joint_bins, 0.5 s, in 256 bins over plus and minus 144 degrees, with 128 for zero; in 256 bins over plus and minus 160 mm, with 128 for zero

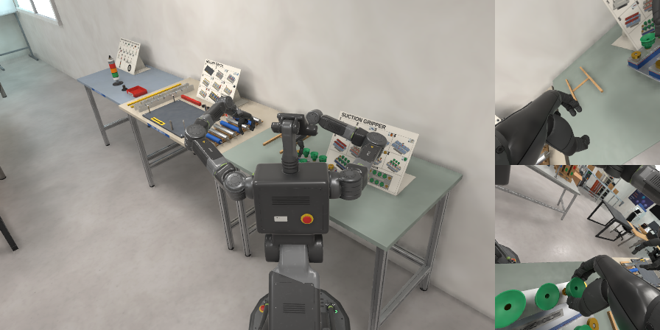R joints 93 28 -73 94 108 -75 -32, 446 2 986, 0 0 -100, -15 99 0, 27, tips 15 24 125, 24 66 126, 6 66 125, -10 43 56, -22 42 51. L joints 122 44 -111 67 125 -61 -28, 621 260 1041, 0 -1 -100, -70 71 -1, 47, tips 15 -16 124, 24 -77 125, 6 -77 125, -10 -41 66, -22 -40 59. Torso joints 229. Base. Camera -1227 -76 2066, 82 16 -55, 12 -99 -11

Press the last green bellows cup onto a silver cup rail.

128 128 128 128 128 128 128 34 128 128 128 128 128 128 128 128 128 128 128 128 128 128 128 128 128 128 128 128 128 128 124 128 128 128 128 128 128 128 128 128 128 128 128 128 128 128 128 128 128 128
